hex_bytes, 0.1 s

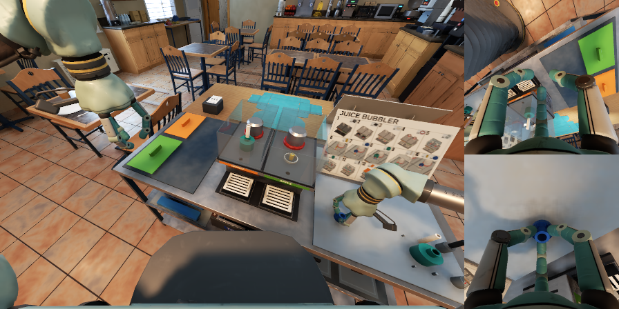R 419 584 241, 0 100 0, -100 0 6, 21, tips 0 -18 146, 17 10 146, -16 9 145. L -253 251 303, 0 100 1, -93 0 37, 30, tips 0 23 147, 20 -11 147, -20 -12 147. Base. Camera 616, 0 72 69, 100 0 0

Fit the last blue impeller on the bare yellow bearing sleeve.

7FE7F578F800800800F6380080080080080080080E7EF7F7800800800800800800CA4800800800800800800800800800800800800
